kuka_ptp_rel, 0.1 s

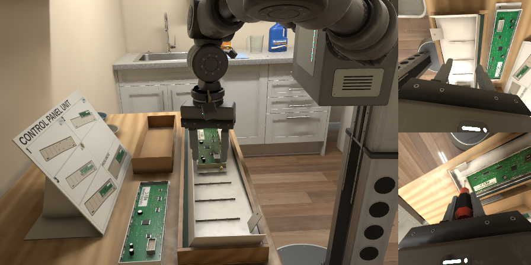R joints 121 25 -124 128 -58 12 -167, 422 -194 210, -1 0 -100, 10 100 0, 28. L joints 118 52 -121 130 -74 9 66, 407 344 200, -1 0 -100, 99 -15 -1, 55. Torso joints 774. Base. Camera 374 969 516, 8 -92 -38, -100 -7 -3

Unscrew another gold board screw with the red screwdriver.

R: PTP_REL {A1 1.46, A2 0.34, A3 0.66, A4 0.31, A5 -0.41, A6 1.61, A7 0.20}
R: GRIP(0.0)
L: PTP_REL {A1 -0.96, A2 -1.44, A3 0.53, A4 1.06, A5 0.68, A6 -0.78, A7 3.53}
L: GRIP(21.7)
